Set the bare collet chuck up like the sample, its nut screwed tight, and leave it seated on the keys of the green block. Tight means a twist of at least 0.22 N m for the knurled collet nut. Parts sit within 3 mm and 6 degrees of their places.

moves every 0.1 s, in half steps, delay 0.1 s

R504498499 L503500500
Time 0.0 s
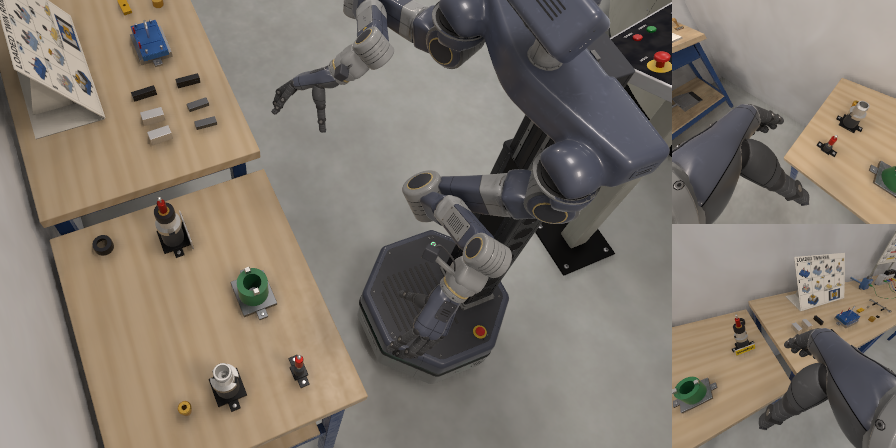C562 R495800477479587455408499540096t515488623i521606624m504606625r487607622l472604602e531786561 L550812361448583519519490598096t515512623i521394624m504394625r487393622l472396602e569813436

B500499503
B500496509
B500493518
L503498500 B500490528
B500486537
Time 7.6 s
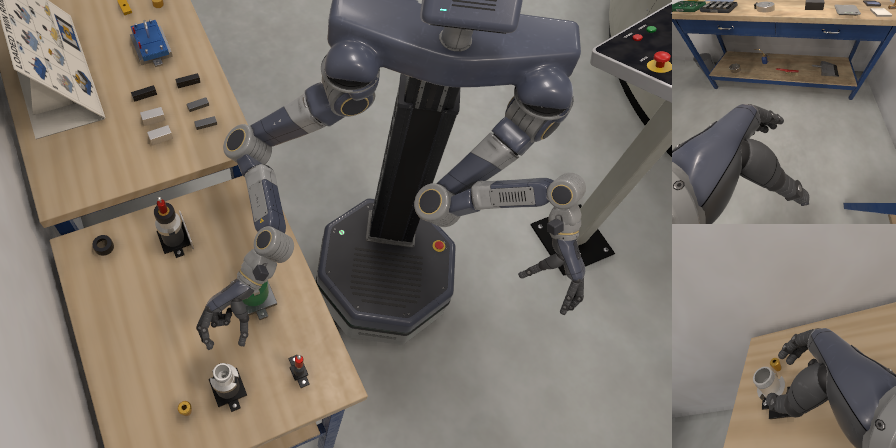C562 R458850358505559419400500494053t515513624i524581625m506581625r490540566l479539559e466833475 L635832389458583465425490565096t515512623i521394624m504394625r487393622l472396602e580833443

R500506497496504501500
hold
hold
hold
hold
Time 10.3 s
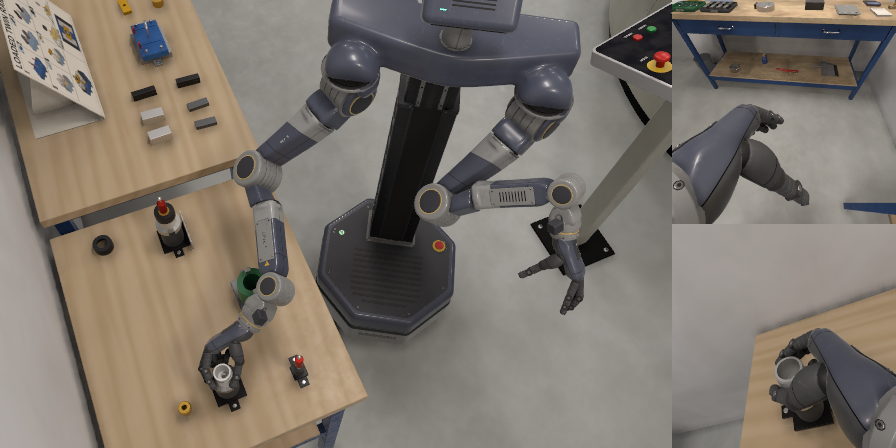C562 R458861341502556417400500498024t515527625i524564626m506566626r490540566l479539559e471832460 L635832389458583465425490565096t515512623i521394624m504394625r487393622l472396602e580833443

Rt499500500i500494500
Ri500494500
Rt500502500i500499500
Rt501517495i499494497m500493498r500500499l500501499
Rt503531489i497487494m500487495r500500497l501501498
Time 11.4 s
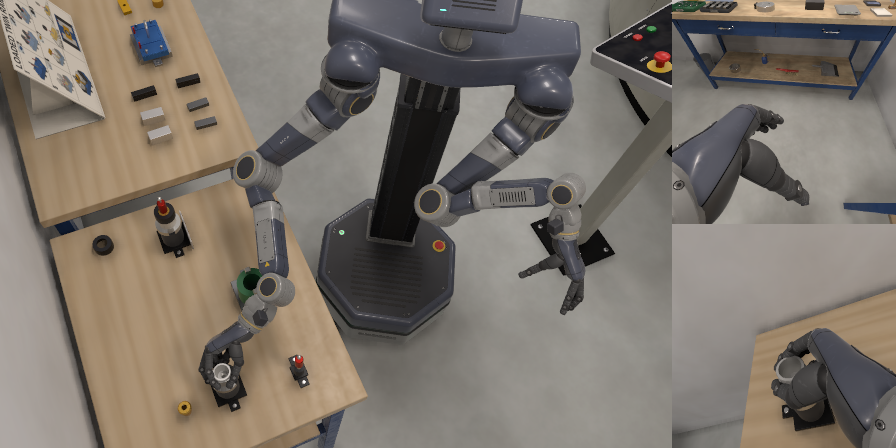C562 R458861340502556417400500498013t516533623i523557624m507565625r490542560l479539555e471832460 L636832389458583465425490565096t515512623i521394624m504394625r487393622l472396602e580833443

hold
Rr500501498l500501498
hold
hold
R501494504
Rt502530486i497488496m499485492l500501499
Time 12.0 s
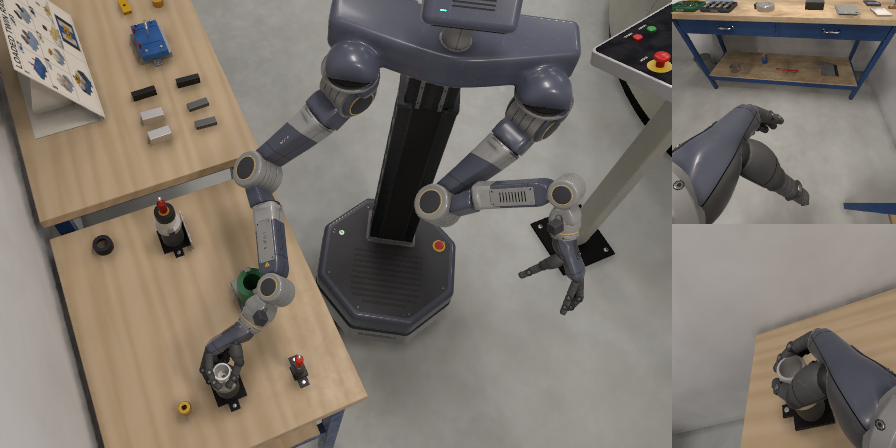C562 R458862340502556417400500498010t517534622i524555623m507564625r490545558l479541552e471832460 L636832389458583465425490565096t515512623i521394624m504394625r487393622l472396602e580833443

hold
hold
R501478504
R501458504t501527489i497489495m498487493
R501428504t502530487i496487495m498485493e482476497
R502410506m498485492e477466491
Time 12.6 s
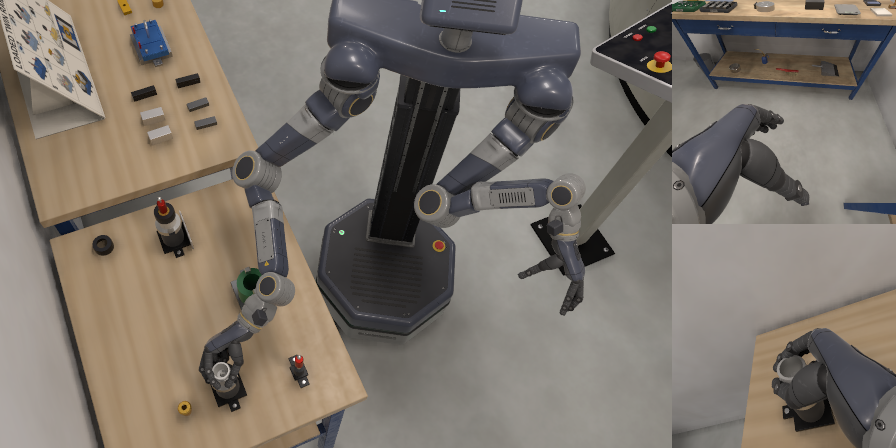C562 R458857340502556417400500498010t517534622i524555623m508563624r490545558l478542551e469830460 L635832388458584465425490565096t515512623i521394624m504394625r487393622l472396602e580833443

R504398507500502500500r500499499e480464485
R506400510500506500500e485466482
R509408524500512500500e487470482
R512418542501520502500e491478486
R516428565500526500500e495488494
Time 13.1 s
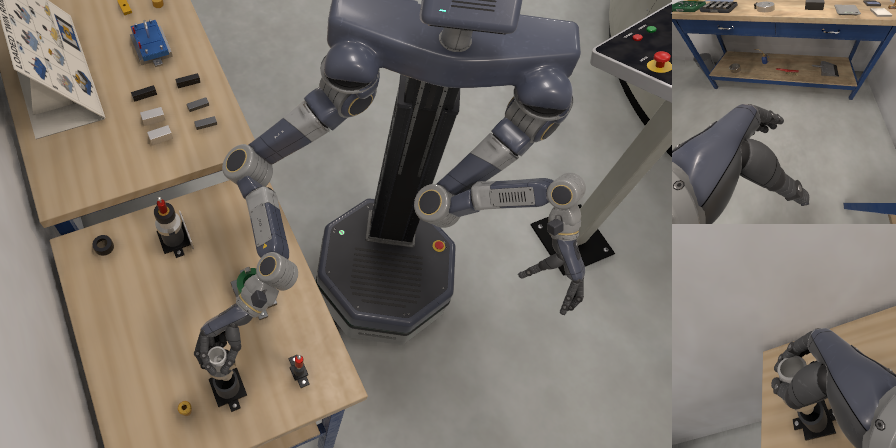C562 R459834344496556417400500505010t517534622i523556624m507563624r490545557l478542551e465823458 L635832388458583465425490565096t515512623i521394624m504394625r487393622l472396602e580833443

R518440584500530500500e497496503
R518460600502532499500e501506510
R519476607501532502500t500529487r500498499e503514513
R519492610501534502500e506520516
R519502607502534499500e507522515
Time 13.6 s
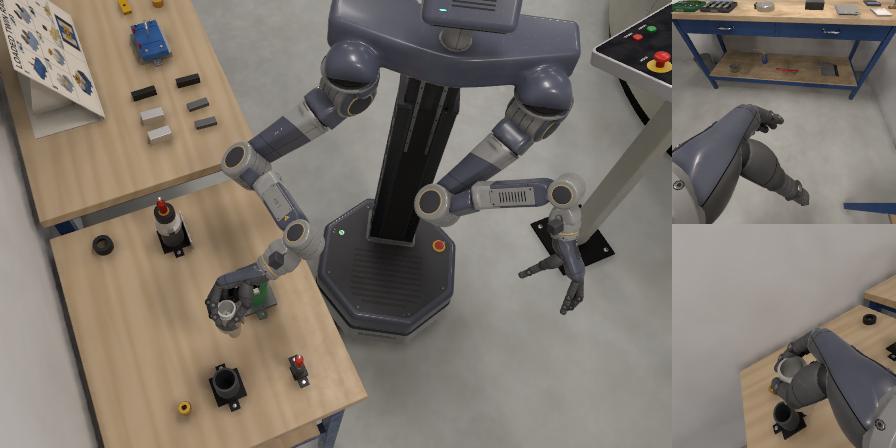C562 R462823368473555421405500533010t517534622i523556624m507562624r490545557l478542551e465826461 L635832389458583465425490565096t515512623i521394624m504394625r487393622l472396602e580833443

R517508595502530499500e513528515
R516512581500526500500e547566518
R516518575500526500500e600608523
R517534580502530499500e629616533
R516544581503532500500e617588540
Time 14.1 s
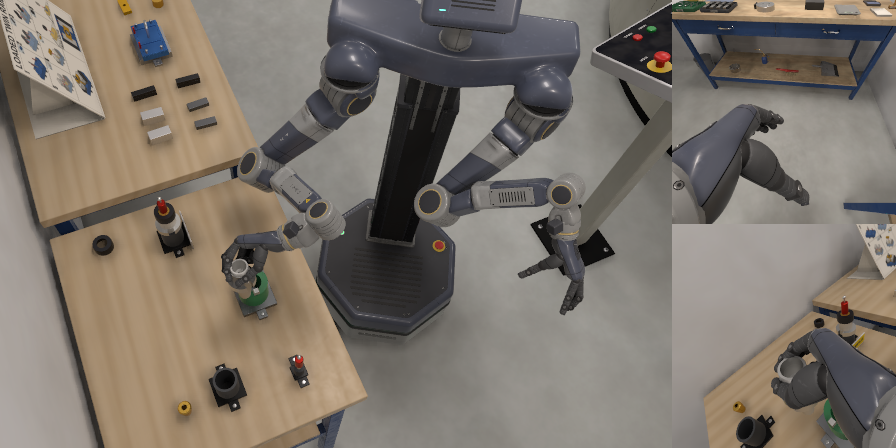C562 R464827390456555429415501553010t518534622i522556624m507562624r490544556l478542551e477840466 L635832389458583465425490565096t515512623i521394624m504394625r487393622l472396602e580833443

R514542557501526502500t498529487e575550531
R509532529501518502500e540522516
R505516509e515508503
Re503500497
hold
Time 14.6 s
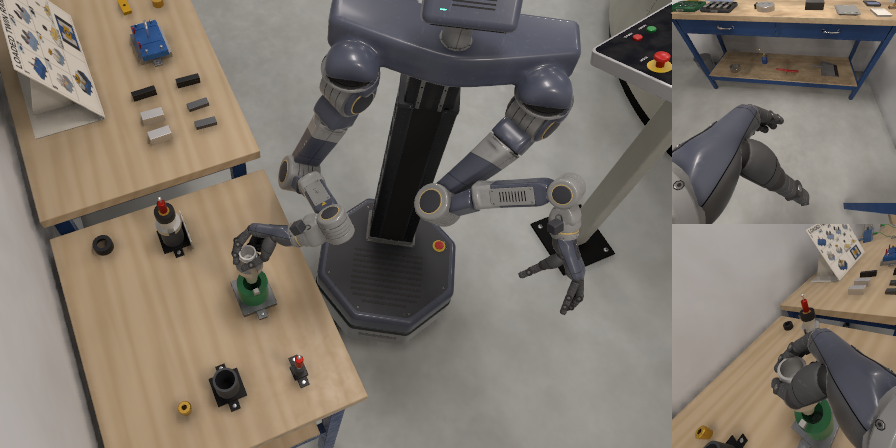C562 R465837402443556440428500569010t517534622i522556624m507562624r490544556l478542551e496853474 L635832389458583465425490565096t515512623i521394624m504394625r487393622l472396602e580833443

hold
R505494506
hold
R504502507t497529487i499488495m498485491
R502512512500498497500
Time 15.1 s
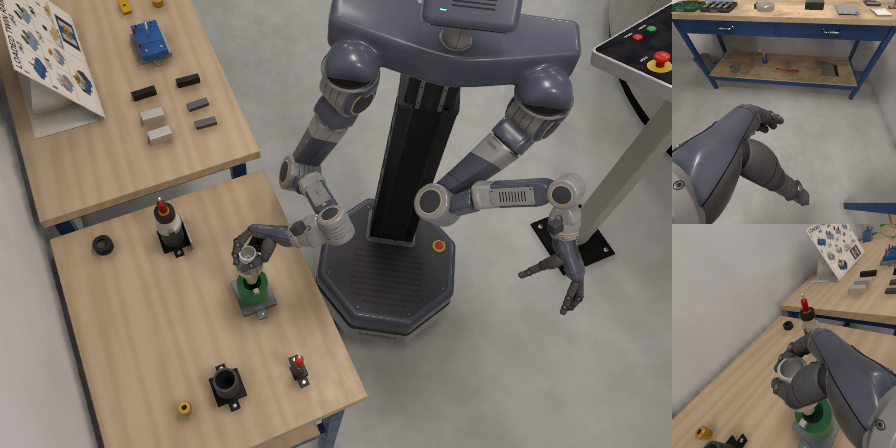C562 R466837402443556440428500569010t517534622i522556624m507562624r490544556l478542551e496854474 L635832389458583465425490565096t515512623i521394624m504394625r487393622l472396602e580833443

R503522513e534520529
R505530509502498499500i498491497e541520531
R507540502506496500500e532514528
R505544496508494504500e522508523
R508546494510494502500e515506518
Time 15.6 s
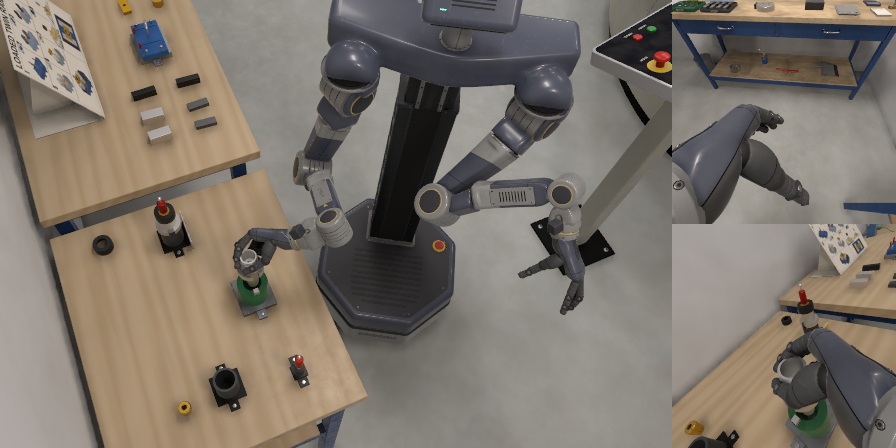C562 R466848403444557439426498567010t517534622i524555624m506562624r490544556l478542551e506858483 L636832389458583465425490565096t515512623i521394624m504394625r487393622l472396602e580833443

R506542495508496501500e513504513
R506528498507496499500e508504506
R504512505e503502503
R504502505502504499500e492498494
R504502505500512500500e479494481
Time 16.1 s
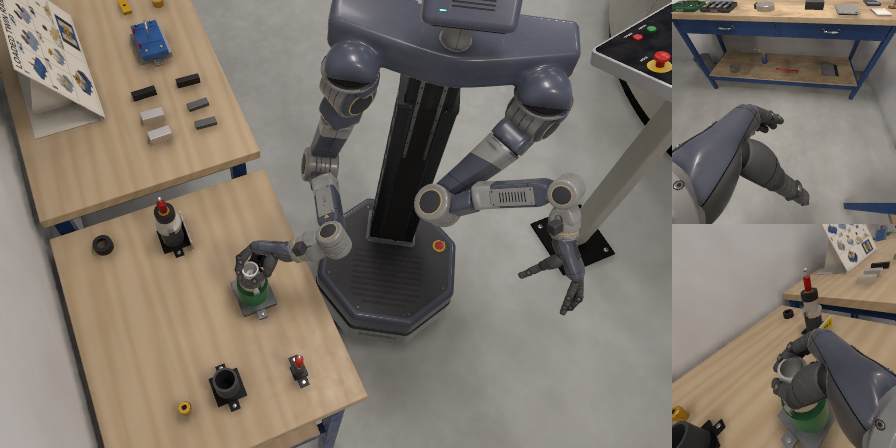C562 R466857401446559441424494564010t517534622i524555624m506562624r490544556l478542551e509859485 L635832389458583465425490565096t515512623i521394624m504394625r487393622l472396602e580833443

R504504505502514499500
R504506505503514497500t496529488
R503506503502514499500
R501508502502516499500
R501510502502516499500
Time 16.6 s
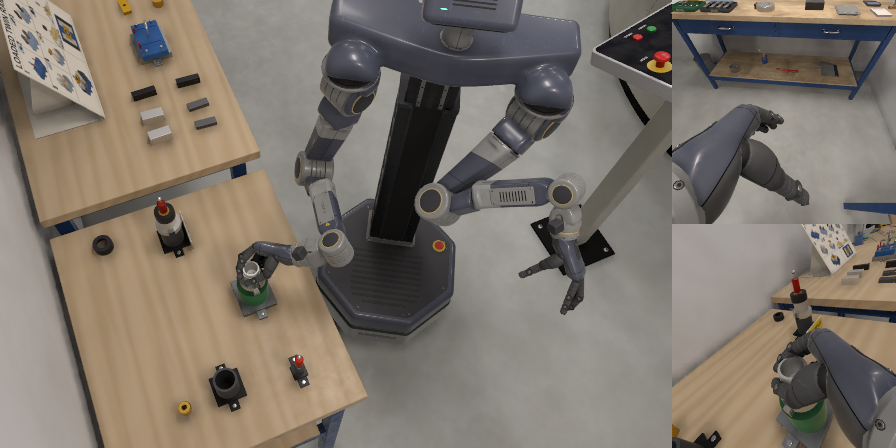C562 R466858402438559448433494574010t517534623i524555624m507562624r490544556l478542551e503857478 L636832389458583465425490565096t515512623i521394624m504394625r487393622l472396602e580833443

R501508502502516499500e498498476
R504496505500516500500e502496475
R504498505502514499500
R504498505502506499500
R505500503500494500500e514508514
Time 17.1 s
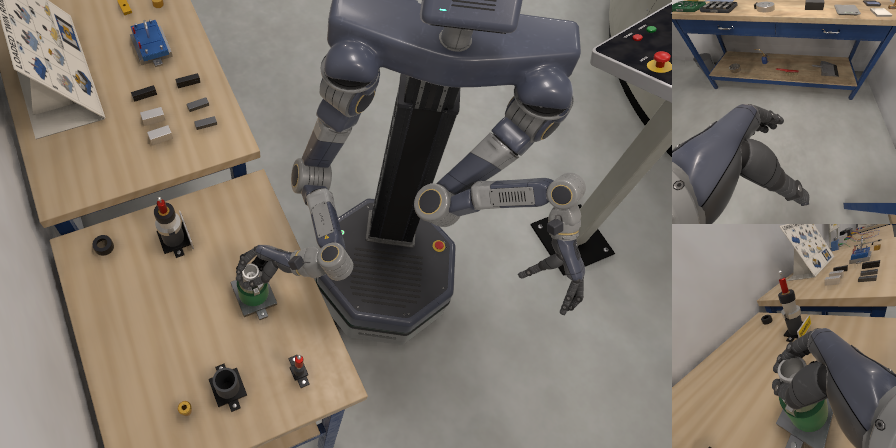C562 R465860402433560457442494581010t515533623i524554623m507562624r490545557l478542551e503856474 L636832389458583465425490565096t515512623i521394624m504394625r487393622l472396602e580833443

R507498505500492500500t498530487i498493497m499484490r500499499
R504498505502496499500
R504498505
hold
R503502503498502501500t498527489m498486492
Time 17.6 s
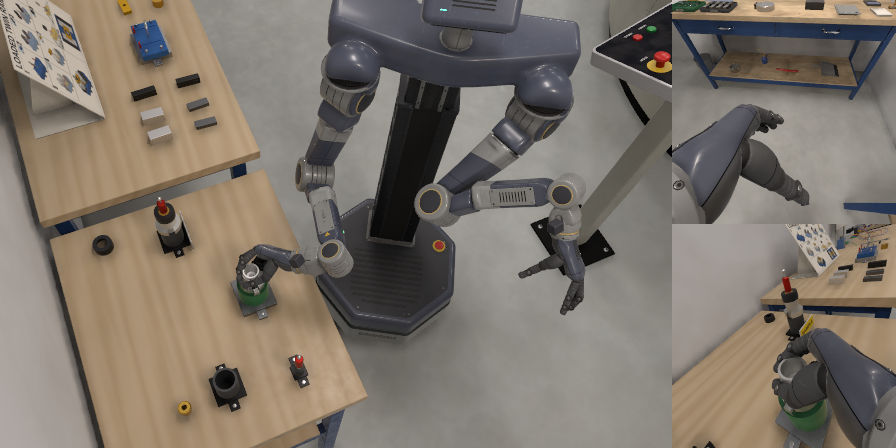C562 R466860402435560453438494578010t516534623i524555623m508562624r490545557l478542551e506857476 L636832389458583465425490565096t515512623i521394624m504394625r487393622l472396602e580833443

Rt498512496i499496499m498493496
R503502503500500500500t500499500i500501500m500501500r500500501
Rt500499500i500502500m500502500r500500501
Rt500498500i500503500m501503500r500500501
Rt499497500i500503500m500503500
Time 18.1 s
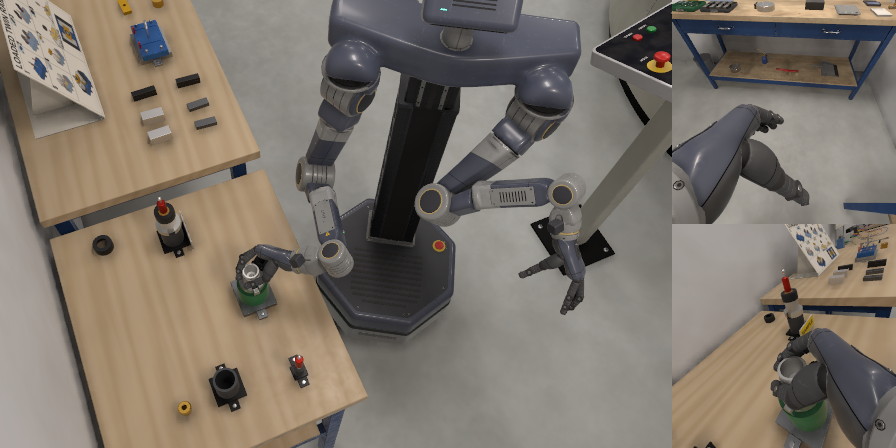C562 R466860402435559453438494579016t517531623i524558624m509565625r490545557l478542551e506857476 L636832389458583465425490565096t515512623i521394624m504394625r487393622l472396602e580833443

Rt499490500i501513501m500509500r500499502l500499501
R512498511t499480501i500524501m499519500r500497504l501498505e516504507
R529492522t499483501m498518500r500498504l500499504e526508515
R540484529m498509500r500497504l500499503
R540476532m499501500r500498503l500500502e522506513
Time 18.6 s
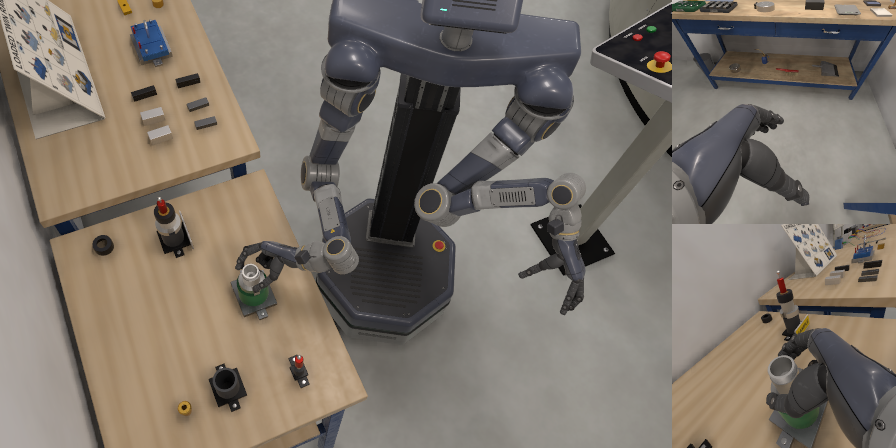C562 R470859405435559453438494578056t515512624i524581625m507584625r490542562l478540555e509858478 L636832389458583465425490565096t515512623i521394624m504394625r487393622l472396602e580833443

R534474529r500498503e521504509
R526474522r500500502l500500502e522502505
R514482514r500500502e518502500
R508492506l500500502
hold
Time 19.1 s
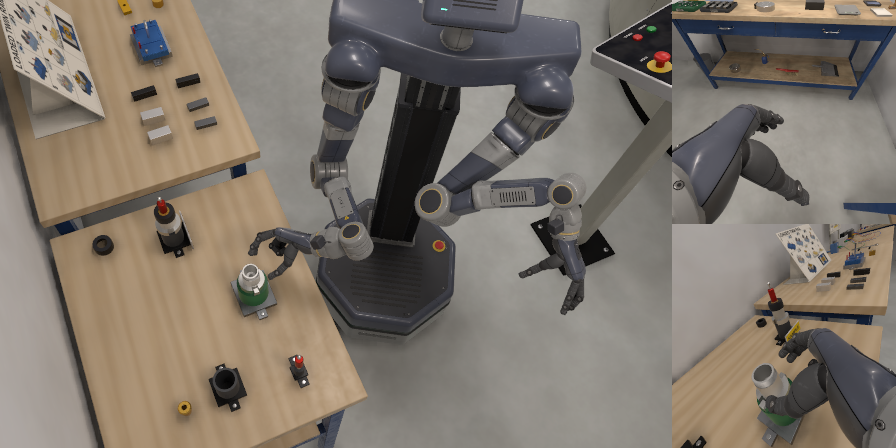C562 R477854410435559453438494579058t515510624i524583625m507584625r490540566l478540558e514859481 L636832389458583465425490565096t515512623i521394624m504394625r487393622l472396602e580833443

hold
Rl501500501
hold
R498500501
Rl500499500
hold
R501500502
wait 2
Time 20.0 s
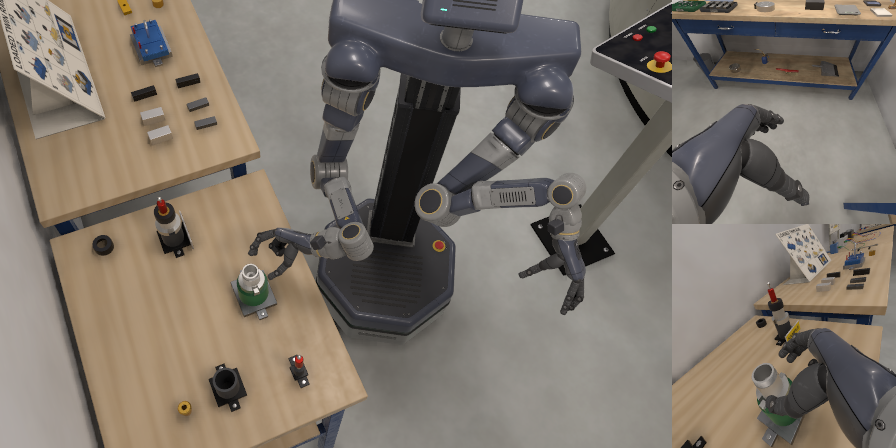C562 R477854410434559453438494579059t515510624i524583625m507584625r490540566l479539559e515859481 L636832389458583465425490565096t515512623i521394624m504394625r487393622l472396602e580833443

Ri499501501
Rt500497500i498505501m499492498
Rt500489501i496513501m498478487
Rt500482500i494516500m499463466
Rt501482498i494515498m501471458
Rt500489498i495509498m501486467
Rm501497484
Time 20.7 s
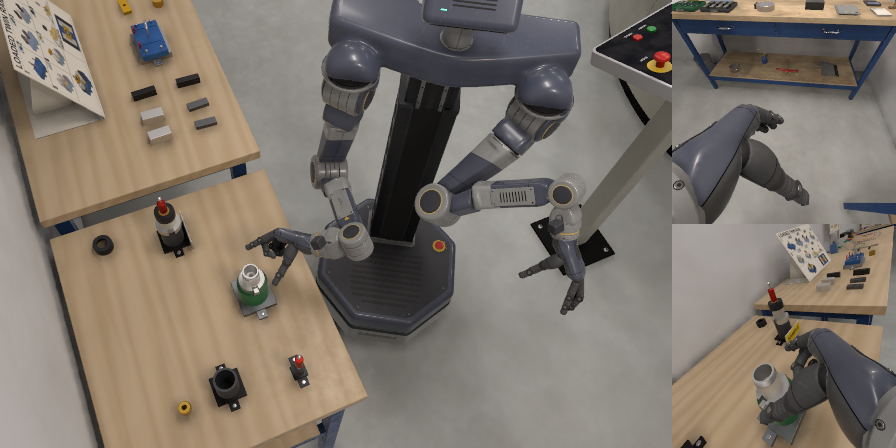C562 R477854410434559453438494579070t515489623i516604624m506544580r490540566l479539559e515859481 L636832389458583465425490565096t515512623i521394624m504394625r487393622l472396602e580833443

Rm500499494
hold
Rt500507502i500493502
R497488500502490499500t500516502i500482502
R493474495502476496500t500515501
R483470483502468496500t500510500i500489500
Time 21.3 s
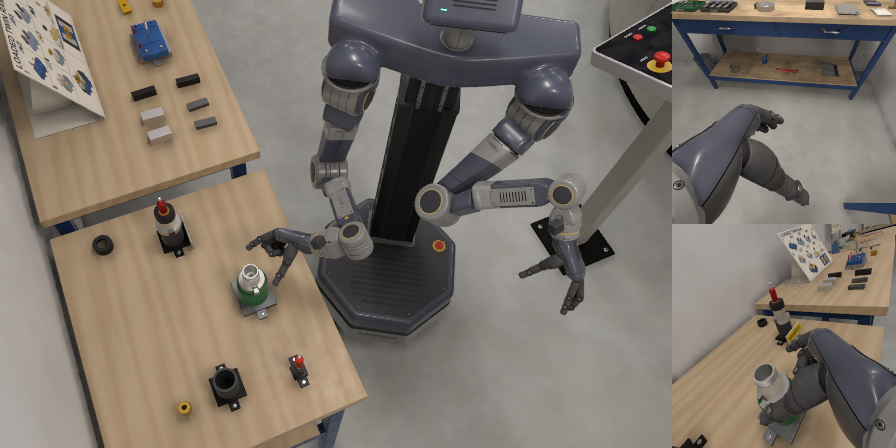C562 R476852410438560450434494575054t515499625i515592626m506543575r490540566l479539559e515860483 L636832389458583465425489565096t515512623i521394624m504394625r487393622l472396602e580833443

R470476468502466496500t500508499i500490500
R457484455502466496500t500510500i500489500
R448488444503466495500t500511500i500496500
R442494434505464496500t501500500i500499500
R437500428503464497500t501507499i501490499m500500499r500500499
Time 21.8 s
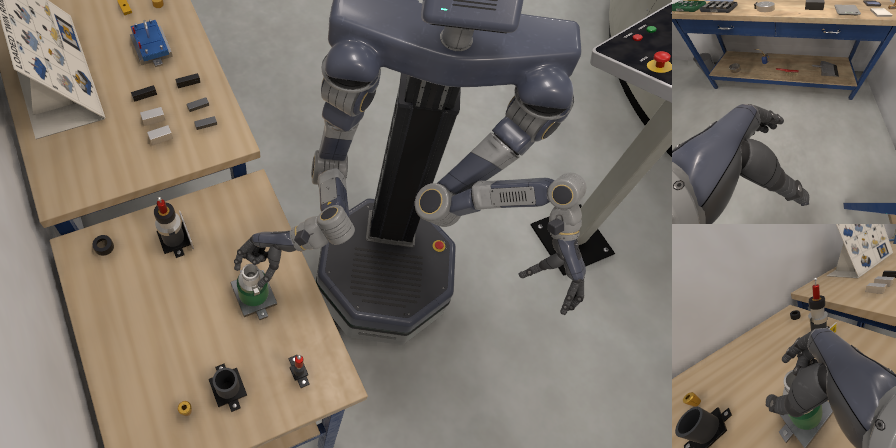C562 R466848397459565436414496550032t515514625i515579626m506543574r490540566l479539559e513859481 L636832389458583465425489565096t515512623i521394624m504394625r487393622l472396602e580833443

R434504425503464497500t500500499i500497500m500501500r499500500
R434508422505464496500t500504500m500501500r499500500
R435512419505464496500m500500501r500500501
R433516418505464496500r501500500e442476462
R436522418503464497500e438470463
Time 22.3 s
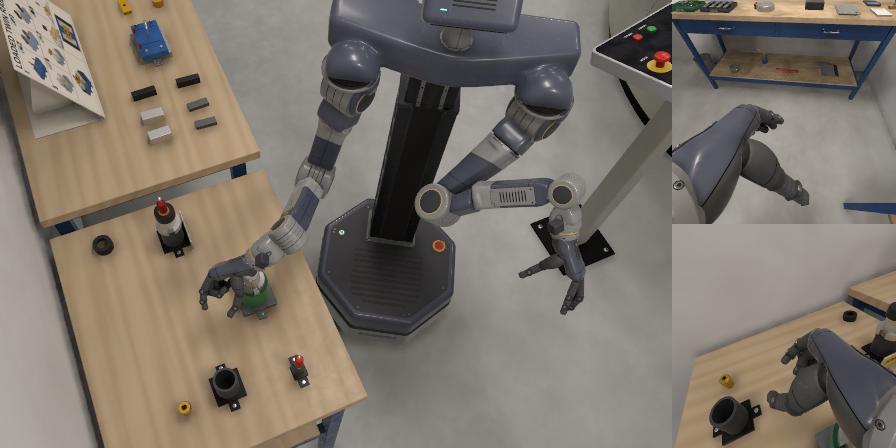C562 R450851375485569429402497518028t516517624i515576626m506544575r490540566l479539559e501855471 L636832389458583465425490565096t515512623i521394624m504394625r487393622l472396602e580833443

R439526418504466499500
R443532417506464498500
R447538419506464498500
R457544424504464499500
R466550432504466499500
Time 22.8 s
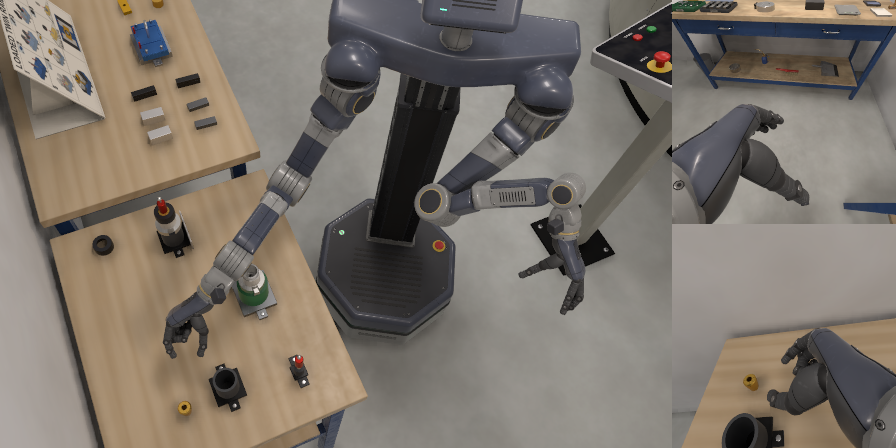C562 R436859354508572431401499488027t516518624i515576626m506544575r491540566l479539559e488846462 L636832389458583465425490565096t515512623i521394624m504394625r487393622l472396602e580833443

R480544449504472499500
R494536468503480500500
R501520486501490502500
hold
hold
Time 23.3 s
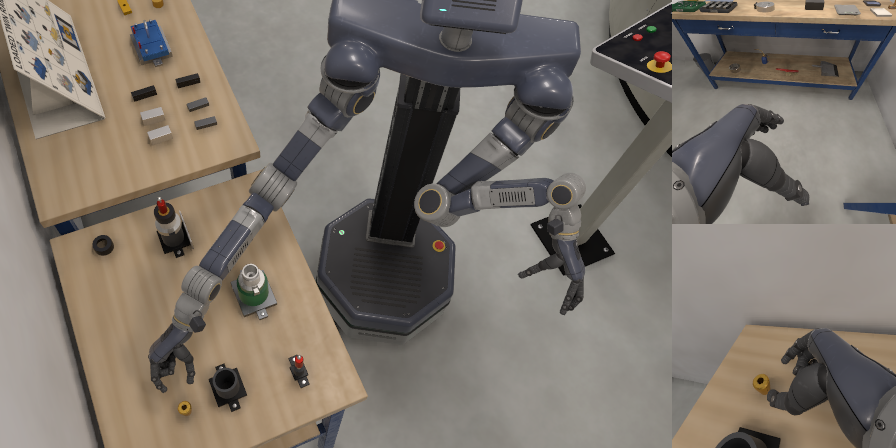C562 R431869341523574437406500466027t516518624i515576626m506544575r491540566l479539559e480836453 L635832389458583465425490565096t515512623i521394624m504394625r487393622l472396602e580833443

R503500503
hold
hold
R504498502
hold
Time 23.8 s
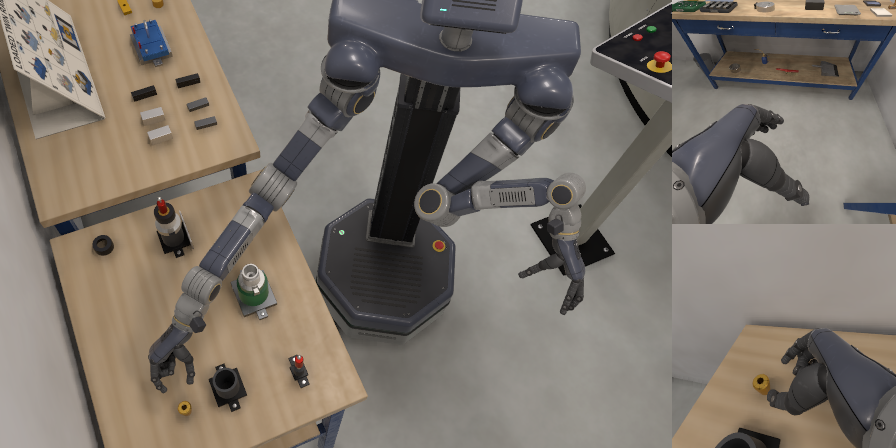C562 R432870341523574437406500466027t516518624i515576626m506544575r491540566l479539559e481836453 L635832389458583465425490565096t515512623i521394624m504394625r487393622l472396602e580833443

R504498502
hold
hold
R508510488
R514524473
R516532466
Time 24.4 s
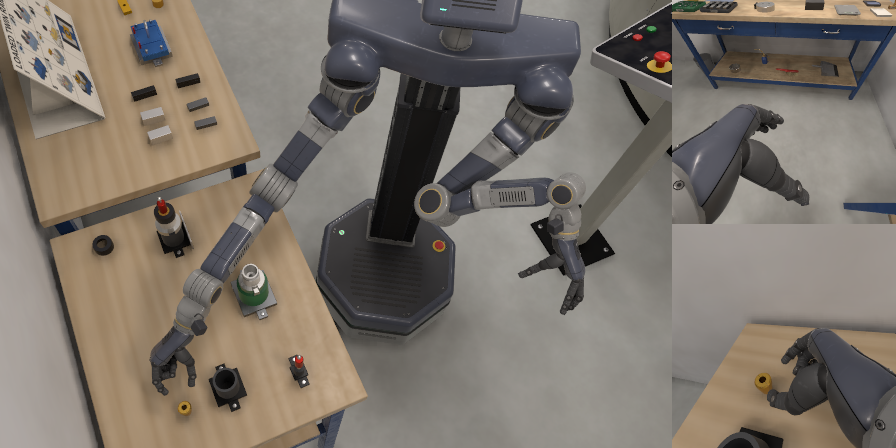C562 R433873338523574437406500466027t516518624i515576626m506544575r491540566l479539559e481835451 L635832389458583465425490565096t515512623i521394624m504394625r487393622l472396602e580833443

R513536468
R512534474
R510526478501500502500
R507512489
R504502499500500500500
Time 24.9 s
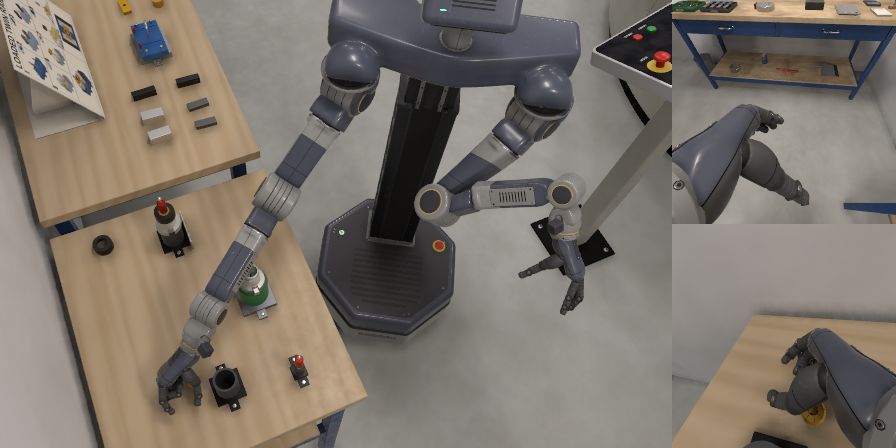C562 R435881331523575438406500466027t516518624i515576626m506544575r491540566l479539559e483829442 L636832389458583465425490565096t515512623i521394624m504394625r487393622l472396602e580833443

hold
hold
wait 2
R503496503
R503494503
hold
